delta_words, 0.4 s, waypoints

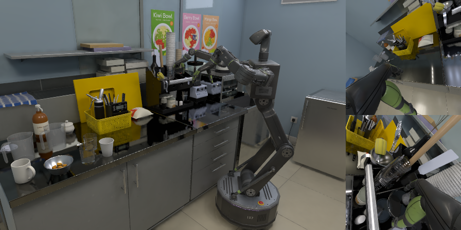R 56 365 2236, -8 99 11, -100 -8 1, 58, tips 15 -2 124, 15 96 125, 6 44 66, -9 41 59, -21 41 54. L 206 317 1562, 0 100 0, 99 0 -17, 96, tips 15 12 123, 21 -106 124, 4 -106 125, -13 -107 122, -28 -104 102. Base. Camera 707, 1 33 94, 100 -2 0

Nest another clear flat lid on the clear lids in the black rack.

R left 2 down 53 tipnear 1 tipright 1 close 14t500508501i499493501m500500500r500500501l500500500 L right 0 B500500500
